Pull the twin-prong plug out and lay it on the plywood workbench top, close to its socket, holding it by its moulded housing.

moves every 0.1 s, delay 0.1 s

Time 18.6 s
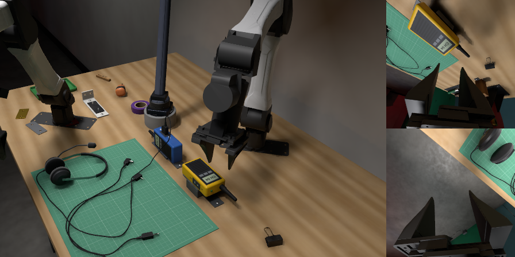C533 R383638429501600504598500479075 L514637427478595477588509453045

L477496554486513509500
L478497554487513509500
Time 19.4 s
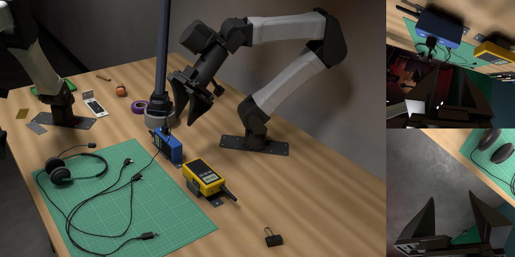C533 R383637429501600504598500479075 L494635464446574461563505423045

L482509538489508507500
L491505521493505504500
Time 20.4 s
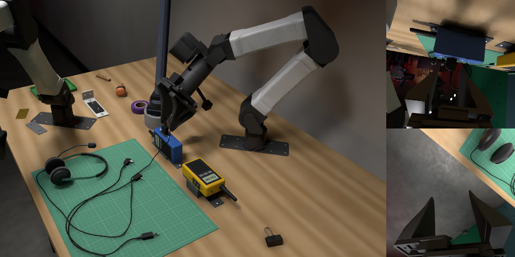C533 R383637429501600504598500479075 L484646469440567457556498417045

L495507496
L499505498500501499500
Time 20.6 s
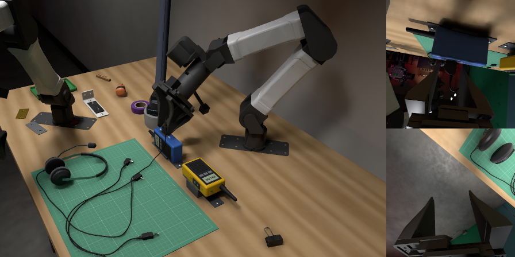C533 R383637429501600504598500479075 L482647467439567457556498417045

hold
hold
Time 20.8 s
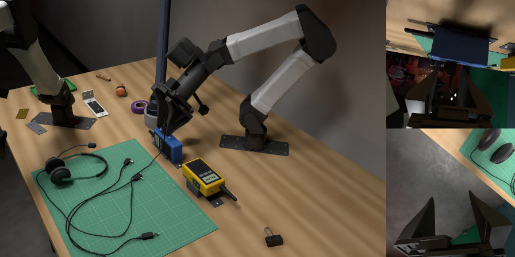C533 R383637429501600504598500479075 L482648467439567458555498417045

L500502500500500500460
L500502500500500500460
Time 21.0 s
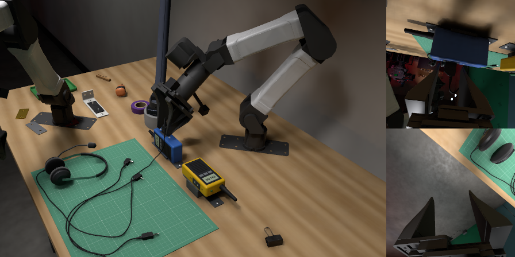C533 R383637429501600504598500479075 L482648467439567458555498417044

L501502499500500499466
hold
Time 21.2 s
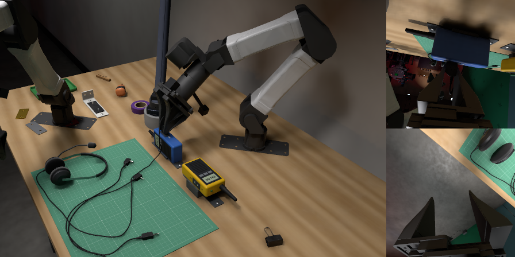C533 R383637429501600504598500479075 L482648467438567458555499417021

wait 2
L502498499
L502494499
L502488499
L502480499
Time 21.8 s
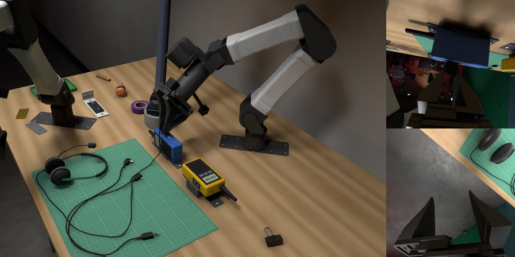C533 R383638429501600504598500479075 L482648467438567458555498416021

L502472498
L502468499
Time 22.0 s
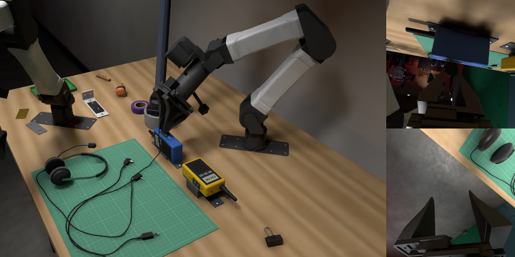C533 R383637429501600504598500479075 L482645467439567458555498417021

L502479500
hold
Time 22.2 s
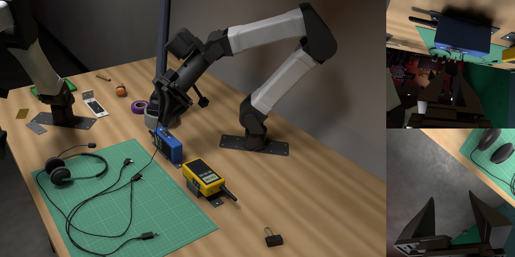C533 R383637429501600504598500479075 L482640467438567458555499416021

hold
hold
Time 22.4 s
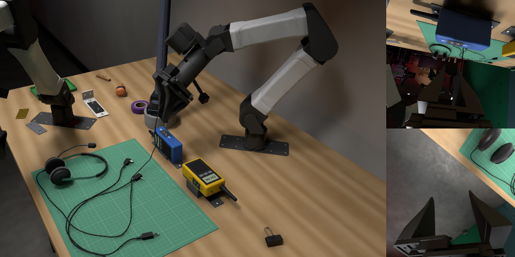C533 R383637429501600504598500479075 L482638467439567458555498417021

L507501502505494498500
L512503504510488496500
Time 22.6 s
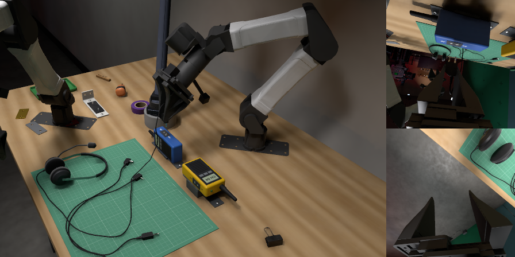C533 R383637429501600504598500479075 L482638467439567458555498417021

L515504506513485495500
L515505506515484495500
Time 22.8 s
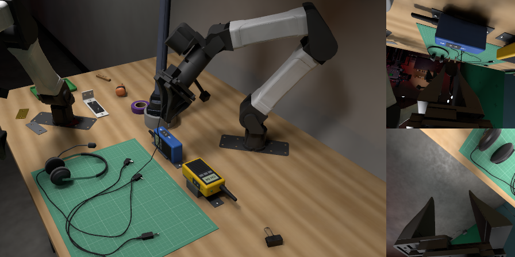C533 R383637429501600504598500479075 L485639468443571458561501421021

L515505506515484495500
L514504507515484496500
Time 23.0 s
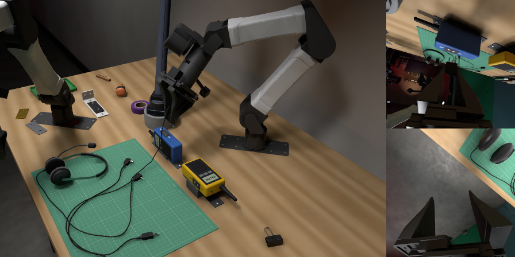C533 R383637429501600504598500479075 L488640469450577459569506428021

L513504508515484496500
L513503509516484496500
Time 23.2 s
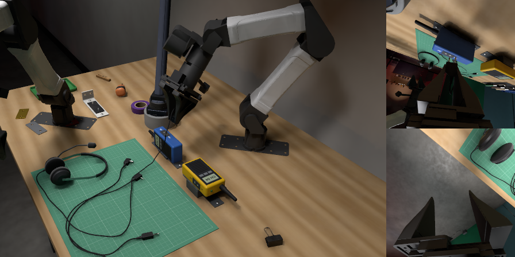C533 R383637429501600504598500479075 L491641470457582462576510436021

L513503509515484495500
L514503509515484495500
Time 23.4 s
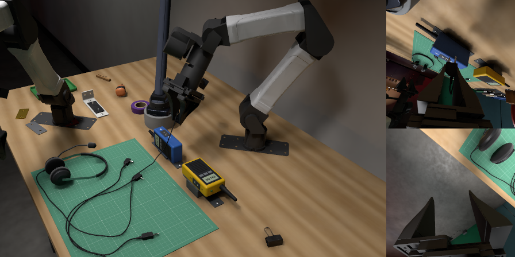C533 R383637429501600504598500479075 L494642472465588467584514448021

L514503508515484495500
L515503507515484496500
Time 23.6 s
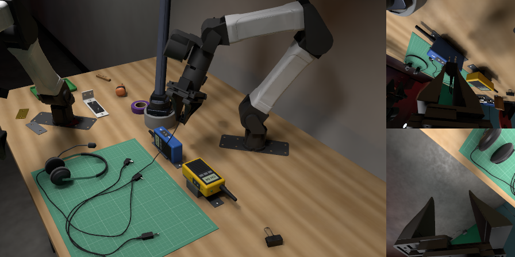C533 R383637429501600504598500479075 L497643474471592472590515459021

L514504507515484496500
L513505507515484496500
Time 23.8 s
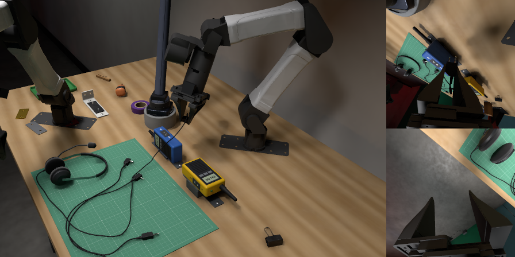C533 R383637429501600504598500479075 L500644475477595478594516470021

L512509507515483495500
L510513506515483495500
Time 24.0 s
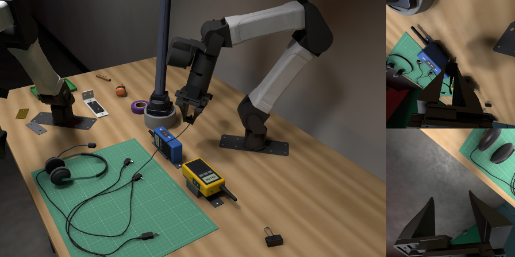C533 R383637429501600504598500479075 L501644476480597484596516478021

L507518505515484495500
L505521504516484495500
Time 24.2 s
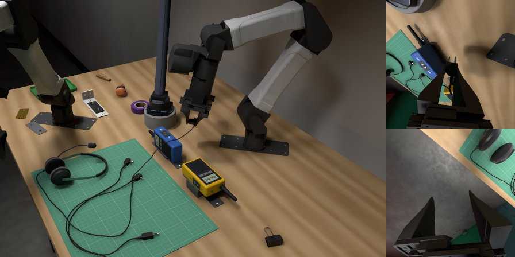C533 R383637429501600504598500479075 L503646477485598491598515491021

L503523504516484495500
L501523503514485496500
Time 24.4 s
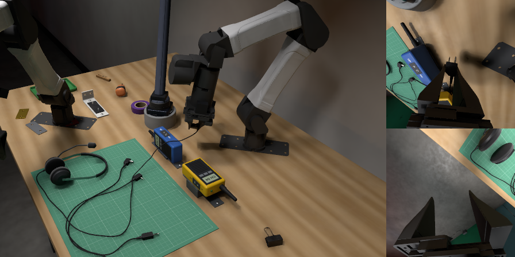C533 R383637429501600504598500479075 L504650477489599499599511502021

L500516502510490497500
hold
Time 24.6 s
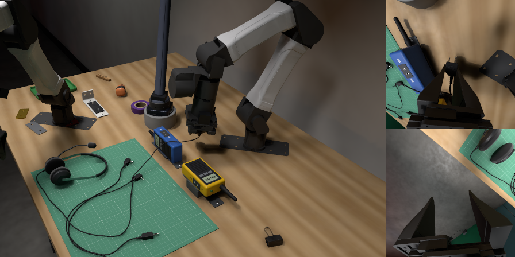C533 R383637429501600504598500479075 L504656478491599509599507515021

hold
hold
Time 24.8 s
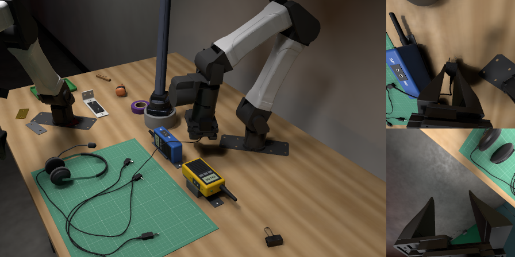C533 R383637429501600504598500479075 L504656478492599511598506517021

L499510500506495497500
L497519500511491495500
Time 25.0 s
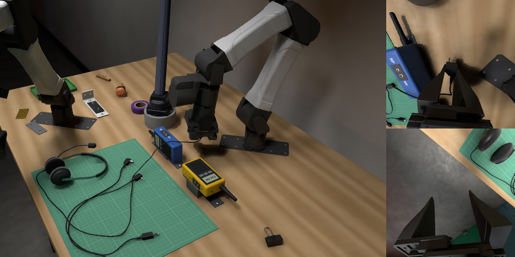C533 R383637429501600504598500479075 L504656478492599512598506518021

L498520501513490493500
L499515502512491494500
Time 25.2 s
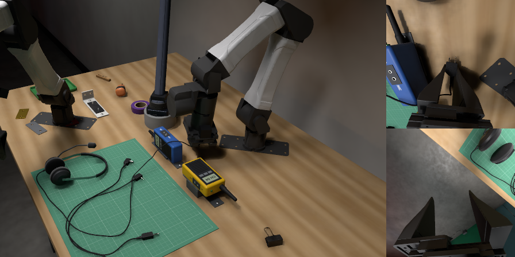C533 R383637429501600504598500479075 L504661478495598519597500525021

L500508502508494497500
hold
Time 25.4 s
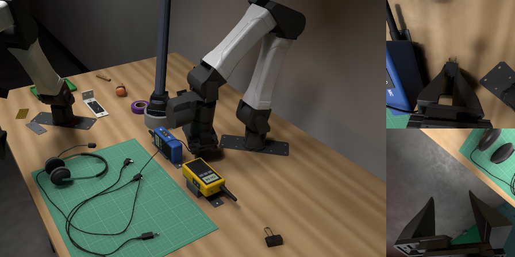C533 R383637429501600504598500479075 L503662478497596527595495530021

L501505501501499499500
hold
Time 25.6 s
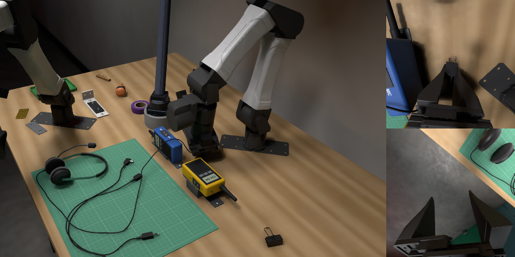C533 R383637429501600504598500479075 L503662478497596527595494531021

L501505501501499499515
hold
hold
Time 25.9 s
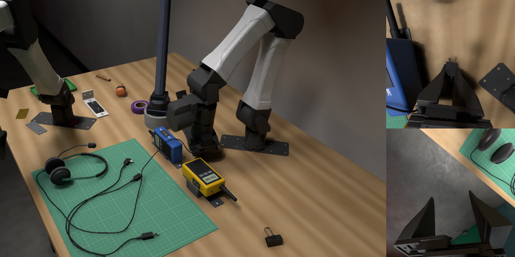C533 R383637429501600504598500479075 L503662478497596528595494531027

hold
L499503499499500501500
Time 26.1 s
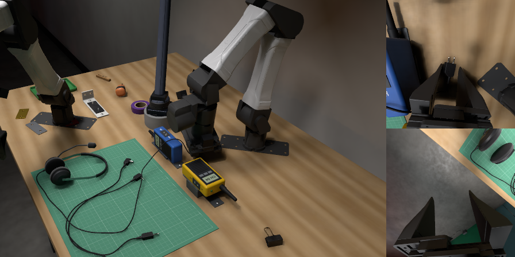C533 R383637429501600504598500479075 L504662478498596528595493531036

L499489497497500504500
L501471495495500508500
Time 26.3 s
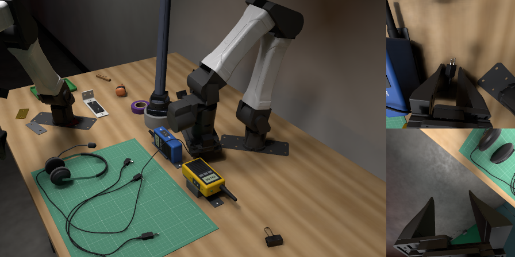C533 R383637429501600504598500479075 L504662478498596528595493531036

L506455488491500513500
L512448481489499517500
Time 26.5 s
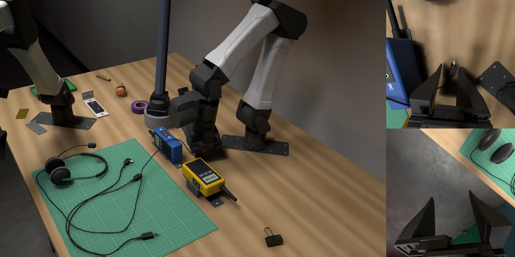C533 R383637429501600504598500479075 L505656478492596525595500531036

L519446479488499518500
L522450482489500516500
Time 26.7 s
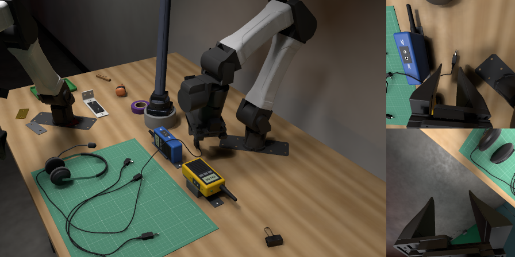C533 R383637429501600504598500479075 L506648474483597519594511531036

L517466490493501510500
L509485497497501504500
